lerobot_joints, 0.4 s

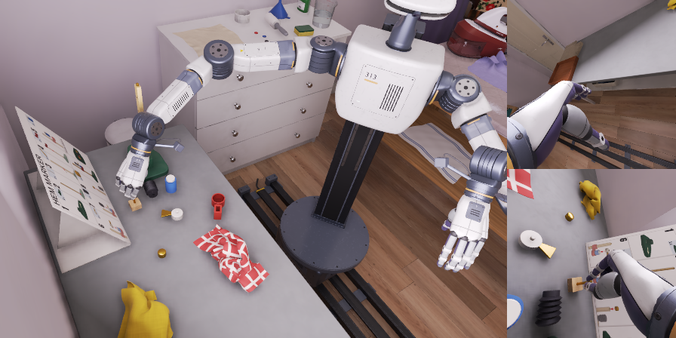R joints 83 62 -104 52 112 -34 -42, 650 -599 63, 8 -25 -97, 95 31 0, 0, tips 15 40 124, 16 55 126, 7 43 69, -10 40 61, -21 40 55. L joints 54 42 -29 112 46 -102 37, 570 256 244, 0 0 -100, -100 0 0, 96, tips 15 12 123, 21 -106 124, 4 -106 125, -13 -107 122, -28 -104 102. Torso joints 694. Base. Camera 1274 -51 991, -68 -20 -70, -37 92 10
{"right_j1.pos": 83.4, "right_j2.pos": 62.1, "right_j3.pos": -104.3, "right_j4.pos": 51.8, "right_j5.pos": 112.2, "right_j6.pos": -33.9, "right_j7.pos": -42.1, "right_grip.pos": 0, "right_thumb_x.pos": 14.8, "right_thumb_y.pos": 39.5, "right_thumb_z.pos": 124.5, "right_index_x.pos": 16.2, "right_index_y.pos": 55.3, "right_index_z.pos": 125.9, "right_middle_x.pos": 6.7, "right_middle_y.pos": 43.4, "right_middle_z.pos": 68.5, "right_ring_x.pos": -9.6, "right_ring_y.pos": 40.2, "right_ring_z.pos": 61.0, "right_little_x.pos": -20.7, "right_little_y.pos": 39.6, "right_little_z.pos": 55.2, "left_j1.pos": 54.1, "left_j2.pos": 42.4, "left_j3.pos": -28.8, "left_j4.pos": 111.8, "left_j5.pos": 46.3, "left_j6.pos": -102.2, "left_j7.pos": 36.5, "left_grip.pos": 100, "left_thumb_x.pos": 15.1, "left_thumb_y.pos": 12.0, "left_thumb_z.pos": 123.1, "left_index_x.pos": 21.1, "left_index_y.pos": -105.6, "left_index_z.pos": 124.2, "left_middle_x.pos": 4.0, "left_middle_y.pos": -106.2, "left_middle_z.pos": 125.3, "left_ring_x.pos": -12.5, "left_ring_y.pos": -106.9, "left_ring_z.pos": 121.5, "left_little_x.pos": -28.1, "left_little_y.pos": -104.4, "left_little_z.pos": 102.2, "t1.pos": 694.1, "forward.pos": 0.0, "left.pos": 0.0, "turn_left.pos": 0.0}

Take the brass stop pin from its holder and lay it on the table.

{"right_j1.pos": 88.9, "right_j2.pos": 66.5, "right_j3.pos": -106.4, "right_j4.pos": 60.2, "right_j5.pos": 104.1, "right_j6.pos": -34.2, "right_j7.pos": -35.6, "right_grip.pos": 0, "right_thumb_x.pos": 16.1, "right_thumb_y.pos": 51.8, "right_thumb_z.pos": 120.4, "right_index_x.pos": 18.2, "right_index_y.pos": 43.0, "right_index_z.pos": 121.6, "right_middle_x.pos": 6.7, "right_middle_y.pos": 43.5, "right_middle_z.pos": 64.3, "right_ring_x.pos": -9.6, "right_ring_y.pos": 41.2, "right_ring_z.pos": 56.8, "right_little_x.pos": -21.1, "right_little_y.pos": 40.8, "right_little_z.pos": 52.2, "left_j1.pos": 54.0, "left_j2.pos": 42.4, "left_j3.pos": -28.8, "left_j4.pos": 111.9, "left_j5.pos": 46.3, "left_j6.pos": -102.3, "left_j7.pos": 36.5, "left_grip.pos": 100, "left_thumb_x.pos": 15.0, "left_thumb_y.pos": 12.0, "left_thumb_z.pos": 123.1, "left_index_x.pos": 21.1, "left_index_y.pos": -105.6, "left_index_z.pos": 124.2, "left_middle_x.pos": 4.0, "left_middle_y.pos": -106.2, "left_middle_z.pos": 125.3, "left_ring_x.pos": -12.6, "left_ring_y.pos": -106.9, "left_ring_z.pos": 121.5, "left_little_x.pos": -28.2, "left_little_y.pos": -104.4, "left_little_z.pos": 102.2, "t1.pos": 694.1, "forward.pos": 0.0, "left.pos": 0.0, "turn_left.pos": 0.0}
